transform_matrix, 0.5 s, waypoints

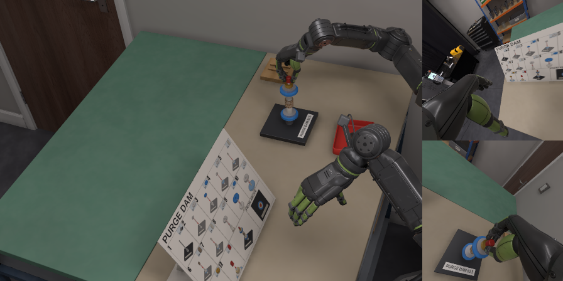R 397 -561 218, 0 0 -100, 70 -71 0, 11, tips 15 31 125, 24 57 125, 6 58 126, -10 43 56, -22 42 51. L 525 75 364, 0 0 -100, -100 0 0, 96, tips 15 12 123, 21 -106 124, 4 -106 125, -13 -107 122, -28 -104 102. Base. Camera 838 887 1459, -8 -71 -70, -97 21 -10
right matrix: 0.709 0.705 0.005 0.397 0.705 -0.709 0.003 -0.561 0.005 0.001 -1.000 0.218; gripper: 0.011; thumb: 0.015 0.031 0.125; index: 0.024 0.057 0.125; middle: 0.006 0.058 0.126; ring: -0.010 0.043 0.056; little: -0.022 0.042 0.051
left matrix: 0.000 -1.000 -0.002 0.525 -1.000 0.000 0.002 0.075 -0.002 0.002 -1.000 0.364; gripper: 0.096; thumb: 0.015 0.012 0.123; index: 0.021 -0.106 0.124; middle: 0.004 -0.106 0.125; ring: -0.013 -0.107 0.122; little: -0.028 -0.104 0.102
base: 0.000 0.000 0.000

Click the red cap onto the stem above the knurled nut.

right matrix: 0.703 0.711 0.002 0.391 0.711 -0.703 0.004 -0.552 0.005 -0.002 -1.000 0.251; gripper: 0.061; thumb: 0.015 0.009 0.124; index: 0.024 0.084 0.125; middle: 0.007 0.085 0.126; ring: -0.010 0.041 0.063; little: -0.021 0.040 0.057
left matrix: 0.000 -1.000 -0.001 0.525 -1.000 0.000 0.002 0.075 -0.002 0.001 -1.000 0.364
